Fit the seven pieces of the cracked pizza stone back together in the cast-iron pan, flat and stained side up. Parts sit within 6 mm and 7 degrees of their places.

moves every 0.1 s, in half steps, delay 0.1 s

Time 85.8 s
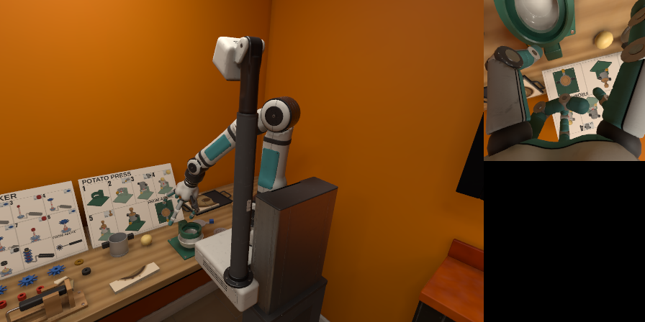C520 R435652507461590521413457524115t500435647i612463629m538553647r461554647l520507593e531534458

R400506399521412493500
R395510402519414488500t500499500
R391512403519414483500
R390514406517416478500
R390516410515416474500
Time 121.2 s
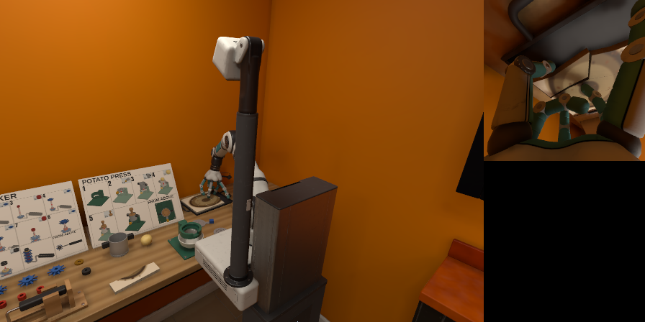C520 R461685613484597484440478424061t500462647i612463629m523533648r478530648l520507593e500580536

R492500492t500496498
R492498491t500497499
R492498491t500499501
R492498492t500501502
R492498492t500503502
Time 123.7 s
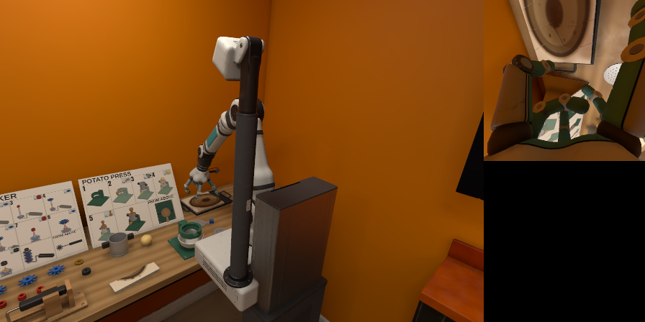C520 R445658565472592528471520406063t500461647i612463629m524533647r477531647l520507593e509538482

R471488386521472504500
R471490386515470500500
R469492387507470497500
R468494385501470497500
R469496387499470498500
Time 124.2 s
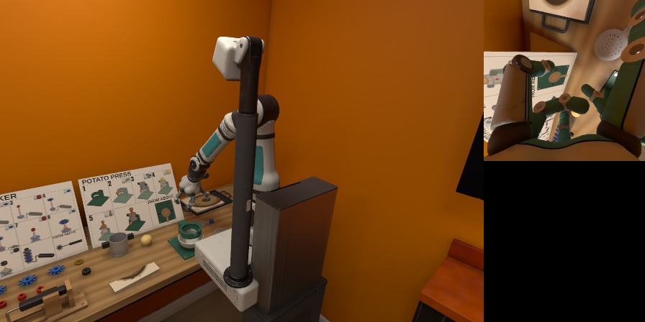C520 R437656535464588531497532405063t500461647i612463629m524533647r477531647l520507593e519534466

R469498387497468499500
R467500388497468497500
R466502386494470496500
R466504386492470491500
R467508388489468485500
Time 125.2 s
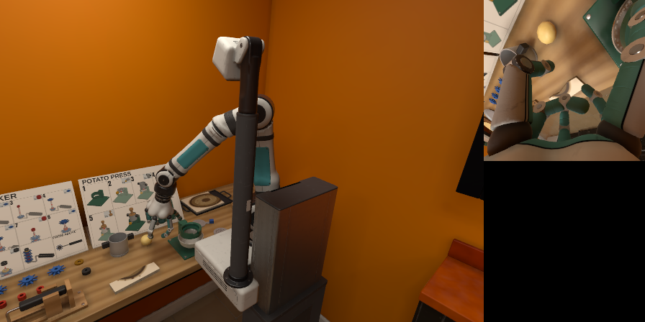C520 R420661474480598504554515417063t500461647i612463629m524533647r477531647l520507593e511535463

R464534391494470470500
R470542400496474476500
R474548413498476481500
R481552434500482489500
R488550457498488494500
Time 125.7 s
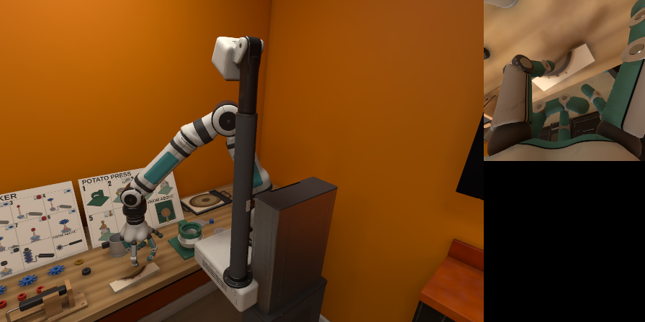C520 R413673449499600501573501432063t500461647i612463629m524533647r477531647l520507593e488541457

R495540478497494499500
R499526492
R501514497
hold
hold
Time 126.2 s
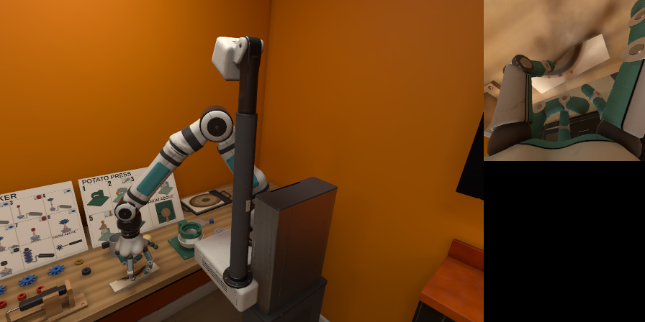C520 R412679446500600500575500434063t500461647i612463629m524533647r477531647l520507593e483544456

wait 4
R503498501
hold
hold
hold
R501500502
hold
R503498501
hold
hold
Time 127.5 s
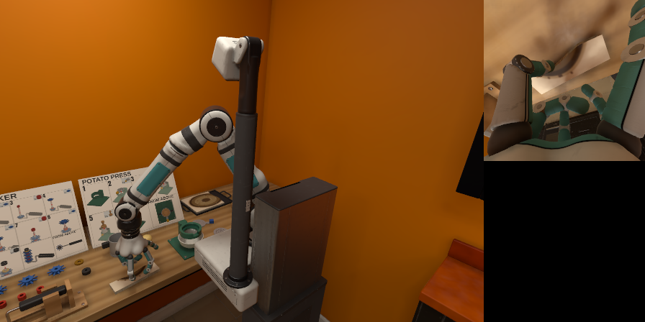C520 R412679446500600500575500434063t500461647i612463629m524533647r477531647l520507593e483544456

R503506501
R503514501
R503524501
R503528501
R503526501
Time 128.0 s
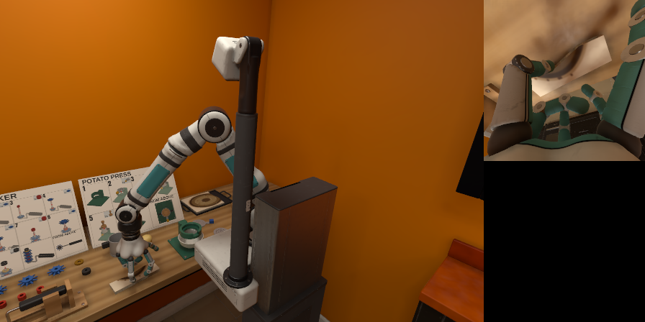C520 R412683446500600500575500434063t500461647i612463629m524533647r477531647l520507593e480546456

R503520501
R503514501
R503508501
hold
hold
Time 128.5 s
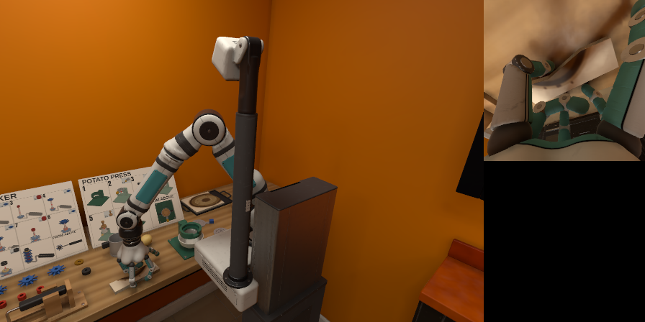C520 R412688446500600500575500434063t500461647i612463629m524533647r477531647l520507593e477547455

hold
Rt500508500m497497501r503497501
hold
Rm498497501r502496501
Rm497495500r503496501
Rt500504500m497495500r503495500
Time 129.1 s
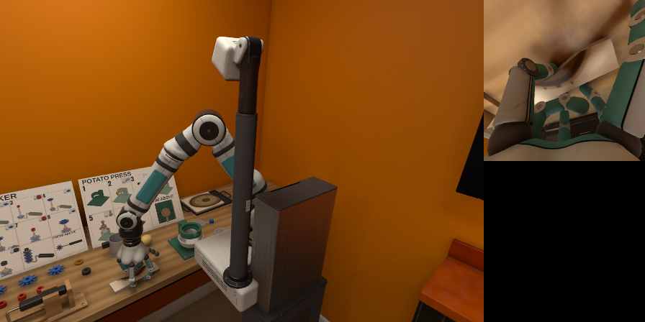C520 R412688446500600500575500434053t500468647i612463629m521530648r480528648l520507593e478547455

Rt500505500m496495500r504495500
Rt500506499m496494499r504494499
Rt500506498m496494499r504494498
Rt500506497m495492498r504494498
Rt500507496m495491497
Rt500507495
Rt500507495m496490497
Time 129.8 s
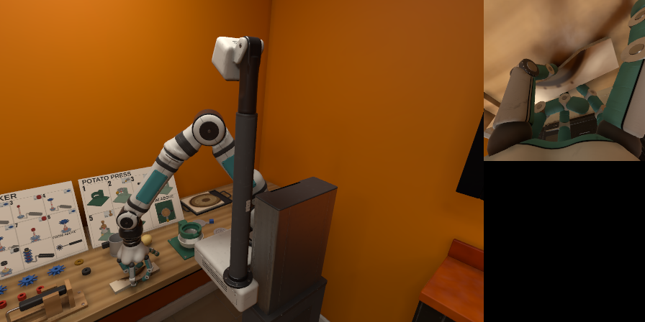C520 R412688446500600500575500434045t500469647i612463629m518525648r483524648l520507593e478547455

Rt500508495
R501494502
R501490502
R502482499
R502474499
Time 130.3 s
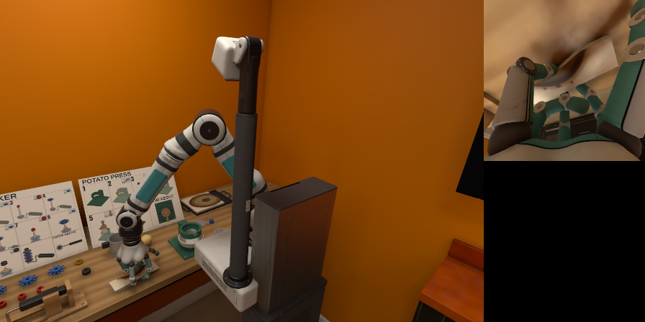C520 R412686446500600500575500434045t500468645i612463629m518525649r484524648l520507593e479546456

R503466501
R507456506500504500500
R516432517501516502500
R527414532499530503500
R539412551499546507500
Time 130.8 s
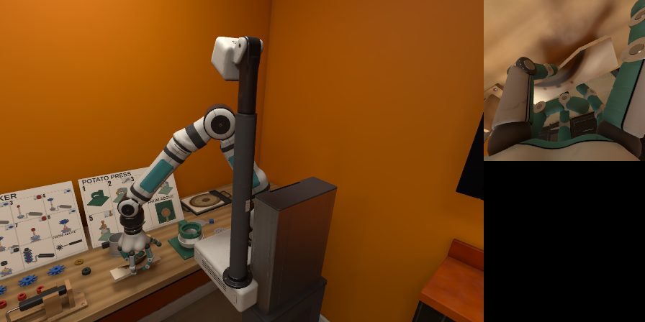C520 R415672450498600500567501426045t500468645i612463629m518525649r484524648l520507593e491540458

R548422566498558512500
R553436573497564514500
R553450577496568515500
R550462581496570515500
R548468582497570512500
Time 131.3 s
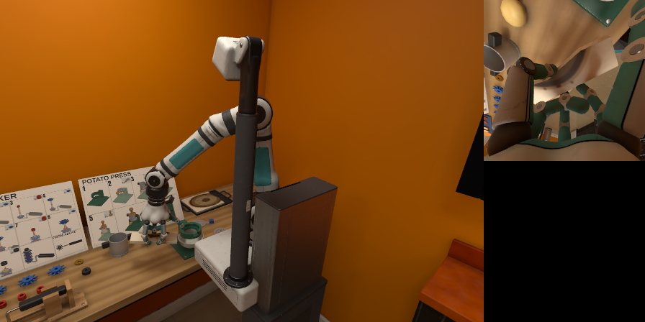C520 R428656472484599501508502400045t500468645i612463629m518525649r484524648l520507593e518534462

R546472582496570511500
R545476585496572511500
R543482586496572511500
R541484587497570512500
R540488587497570514500
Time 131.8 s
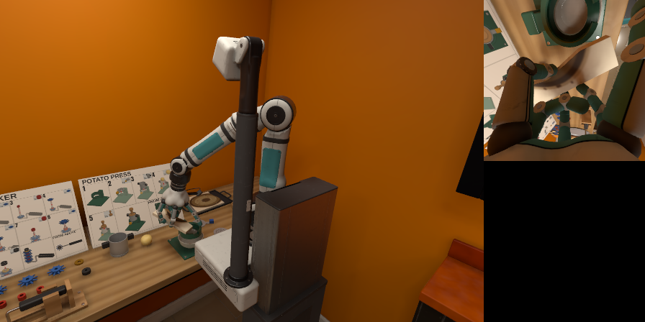C520 R439650494476597509446494416045t500468645i612463629m518524649r484524648l520507593e533534458

R539490586496570515500
R535492587496570515500
R534494590496570517500
R534498590497568519500
R533498588498568520500
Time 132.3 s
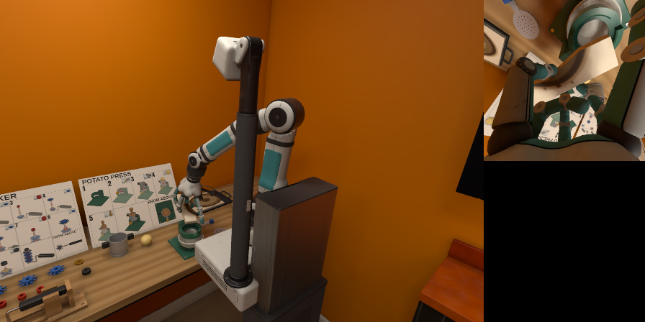C520 R447649515471594519411480459045t500468645i612463629m518524649r484524648l520507593e534535454

R531500587499568522500
R529502588499566522500
R530504590496566521500
R529506594492568521500
R528506597487570521500
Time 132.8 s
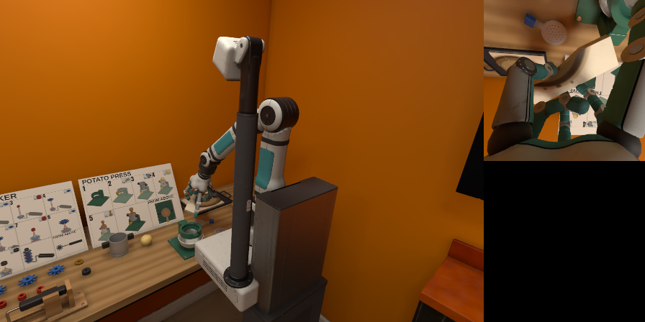C520 R454650539469589534410461519044t500468645i612463629m518524648r484524648l520507593e528534457

R530508596485568520500
R528510595481568517500
R527512593478566516500
R526514591476566515500
R527514589474564511500
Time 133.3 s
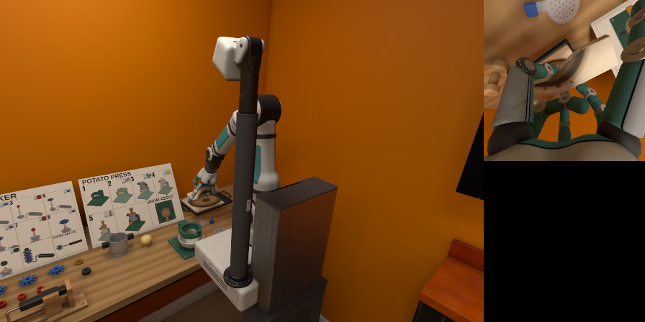C520 R461653564476591533446459574044t500468645i612463629m518524648r484524648l520507593e517535473

R528514586471562508500
R528516586471562508500
R527518584470562506500
R527520582469562504500
R526524580470562502500
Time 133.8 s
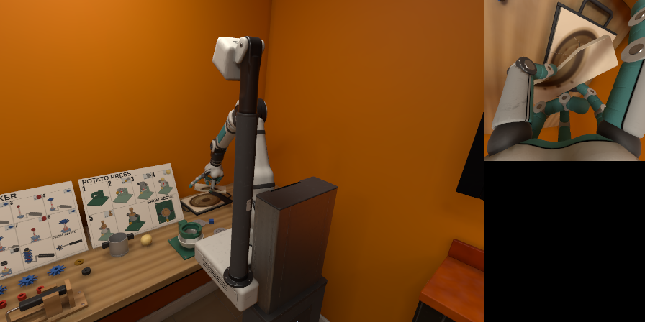C520 R467659586485598517499483599044t500468645i612463629m518524648r484524648l520507593e509543497

R528526580471560499500
R528532581471560499500
R530536581473562498500
R528546575477560497500
R527550567481554497500
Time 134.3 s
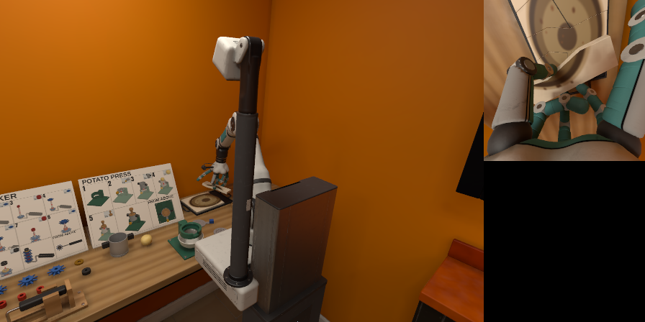C520 R475671609491600495557509582044t500468645i612463629m518524648r484524648l520507593e506560522

R521550550488540498500
R513546531493526499500
R506534515497514499500
R502520506
R500506500
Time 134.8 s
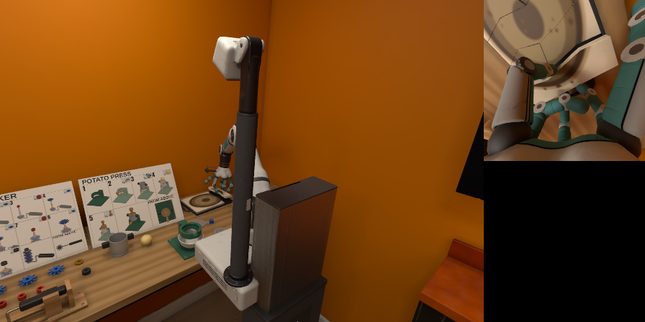C520 R477680616491599491571512570044t500468645i612463629m518524648r484524648l520507593e506572532

hold
hold
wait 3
R500496496
hold
hold
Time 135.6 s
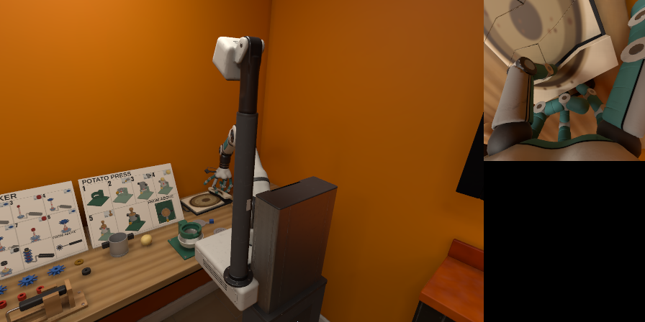C520 R477681615491599492570512570044t500468645i612463629m518524648r484524648l520507593e506572532

hold
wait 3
R501502497504504500500
R502506495507506501500
R502510495
R501510497502502499500
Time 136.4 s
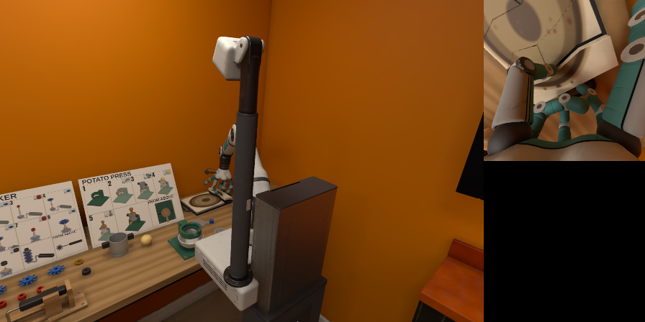C520 R477682615491599495572510569044t500468645i612463629m518524648r484524648l520507593e506571531

R500512500
R500508500
R501504497
hold
R501500497
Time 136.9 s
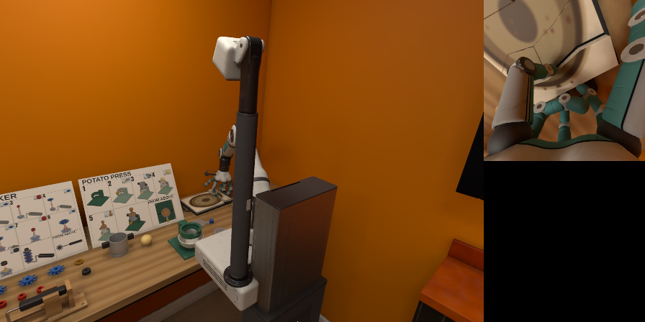C520 R477685615491599495572510568044t500468645i612463629m518524648r484524648l520507593e505572532

hold
hold
Rt500496500m503505500r497504500
Rt500495500m503504499r497504499
Rt500494500
Rt500498500m504505500r497505500
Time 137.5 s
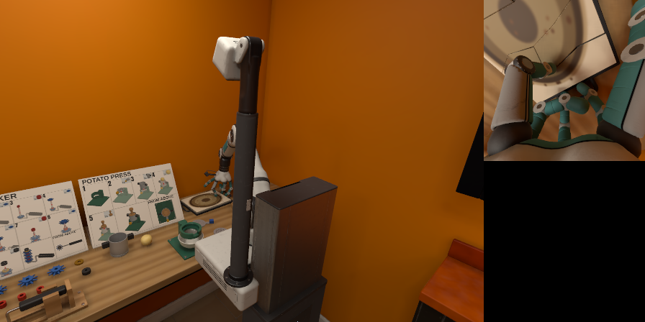C520 R477685615491600495572510568052t500463645i612463629m520527648r482526647l520507593e505572532

Rt500501500m502502501r496505501
Rt500503500m500500501r497504502
Rt500503500r499501502
Rm497497501r502497501
Rm498498501r503497501
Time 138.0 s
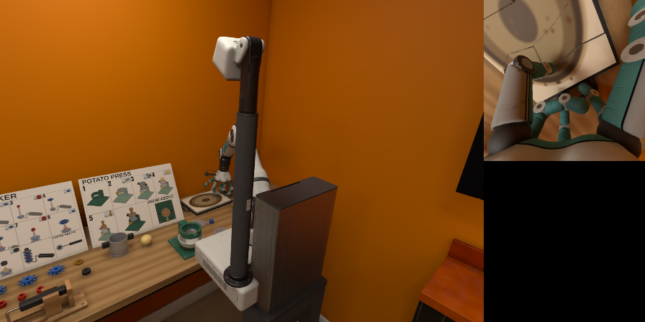C520 R477685615491600495572510568053t500466645i612463629m520528649r481528648l520507593e505572532

R501502497m499499500r503497501
R501500497m501500500r503497501
Rm501501499r502498500
R499502498r500500499
R499498498501500502500r497503499
R499492498
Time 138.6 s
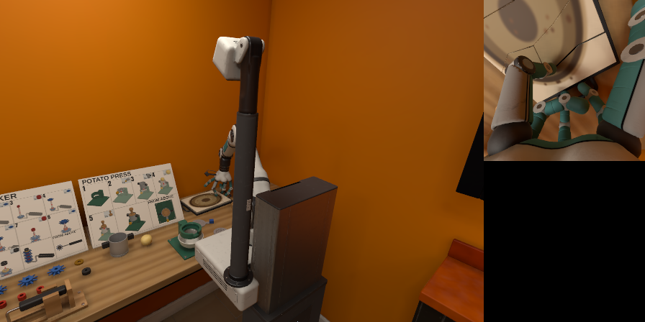C520 R477685615491600495572510568049t500466645i612463629m520527648r484525648l520507593e505572532

R501482497r497504499
R503472497t500498501m501501500
R503468492504496500500t500497501m501502499r499501499
R504468485511490500500t500496501r499500500
R508464473527480502500
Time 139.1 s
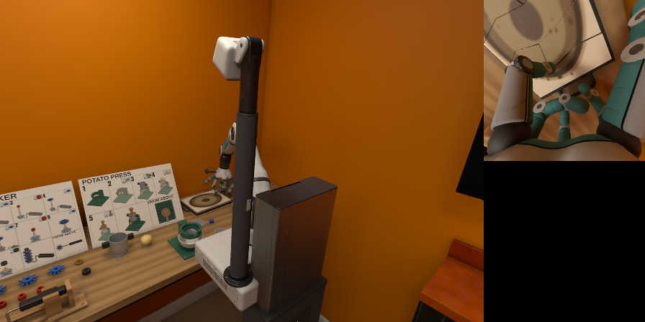C520 R478679614491600499570507571055t500463646i612463629m521529647r481528647l520507593e506567528

R511462460538472501500
R514460451545466498500
R515462448545462494500
R516460441541454489500
R518458436533446481500
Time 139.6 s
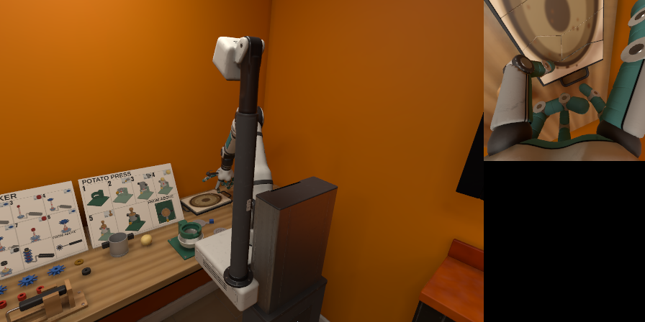C520 R481668602488594533543475587057t500462646i612463629m521529647r480528647l520507593e511546505

R521454428525440476500
R523452423517438473500
R524454424511440474500
R521458432507444475500
R518468445508454479500
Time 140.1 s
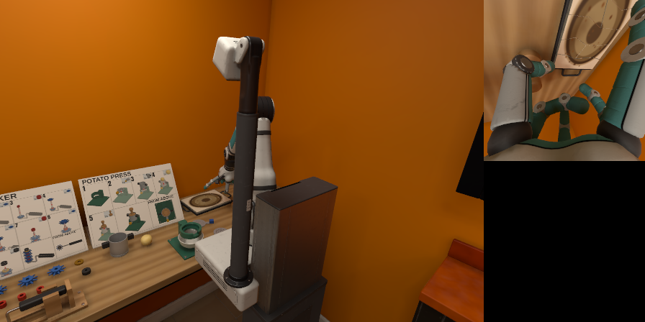C520 R487657584487590542484457589057t500462646i612463629m521529647r480528647l520507593e518536482

R514476457509466485500
R510484472508478492500
R506490484505488496500
R504496494503494497500
hold
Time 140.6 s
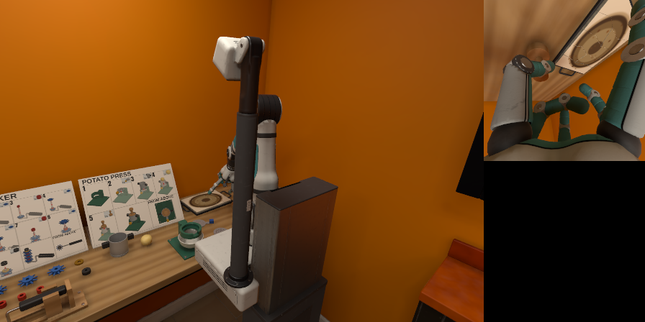C520 R489653577486588545464453581057t500462646i612463629m521529647r480528647l520507593e521535472

R502500499
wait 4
R503500501
hold
hold
hold
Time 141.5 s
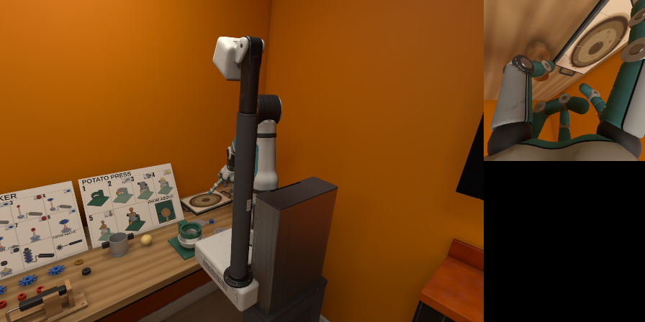C520 R489653577486588545464453581057t500462646i612463629m521529647r480528647l520507593e520535472

hold
hold
hold
hold
hold
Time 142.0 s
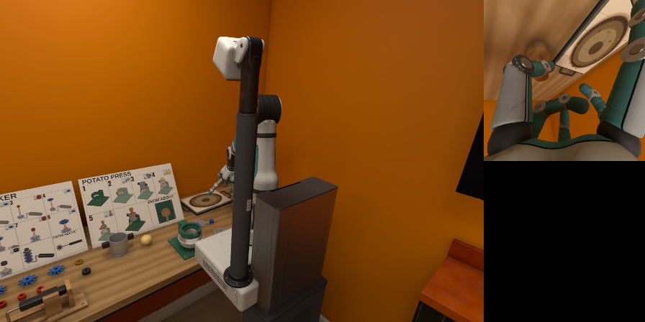C520 R489653577486588545464453581057t500462646i612463629m521529647r480528647l520507593e520535472

hold
